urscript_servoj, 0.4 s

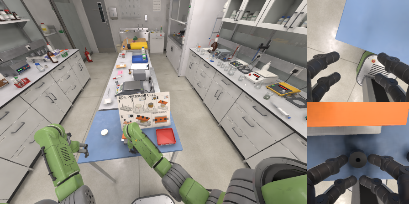R joints -37 -3 48 57 134 128 -98, 432 70 21, 0 0 -100, -1 -100 0, 29, tips 19 -22 146, 18 23 146, -18 9 145, -18 -10 145. L joints 33 -25 79 59 121 147 -164, 399 408 108, 0 0 -100, 33 -94 0, 56, tips 18 37 147, 18 -36 146, -18 -36 146, -18 36 146. Torso joints 767. Base. Camera 115 -8 770, 73 -9 -68, -12 -99 0
servoj([-0.6500, -0.0568, 0.8424, 1.0023, 2.3410, 2.2394, -1.7169]) # right
rq_move(197) # right
set_thumb([0.019, -0.022, 0.146]) # right
set_index([0.018, 0.023, 0.146]) # right
set_middle([-0.018, 0.009, 0.145]) # right
set_ring([-0.018, -0.010, 0.145]) # right
servoj([0.5836, -0.4398, 1.3712, 1.0242, 2.1079, 2.5652, -2.8546]) # left
rq_move(141) # left
set_thumb([0.018, 0.037, 0.147]) # left
set_index([0.018, -0.036, 0.146]) # left
set_middle([-0.018, -0.036, 0.146]) # left
set_ring([-0.018, 0.036, 0.146]) # left
set_torso([0.767])
set_base([0.000, 0.000, 0.0000])

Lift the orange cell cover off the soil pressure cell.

servoj([-0.6475, -0.0850, 1.0457, 0.9608, 2.1721, 2.4812, -1.8390]) # right
rq_move(170) # right
set_thumb([0.019, -0.029, 0.146]) # right
set_index([0.018, 0.029, 0.146]) # right
set_middle([-0.018, 0.027, 0.146]) # right
set_ring([-0.018, -0.027, 0.146]) # right
rq_move(140) # left
set_thumb([0.018, 0.036, 0.146]) # left
set_base([0.000, 0.000, -0.0001])
